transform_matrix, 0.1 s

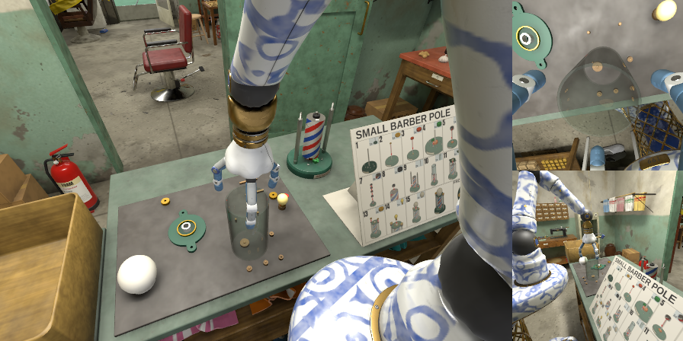R 424 50 191, 7 4 -100, -86 -50 -8, 117, tips 0 -66 147, 58 34 147, -58 33 147. Base. Camera 113 249 589, 61 -44 -66, -59 -80 -1
matrix: 0.505 -0.860 0.072 0.424 -0.863 -0.504 0.040 0.050 0.002 -0.082 -0.997 0.191; gripper: 0.117; thumb: 0.000 -0.066 0.147; index: 0.058 0.034 0.147; middle: -0.058 0.033 0.147
base: 0.000 0.000 0.000

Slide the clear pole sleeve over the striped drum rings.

matrix: 0.505 -0.860 0.073 0.424 -0.863 -0.503 0.040 0.050 0.002 -0.083 -0.997 0.176; gripper: 0.097; thumb: 0.000 -0.057 0.147; index: 0.048 0.028 0.147; middle: -0.048 0.027 0.147
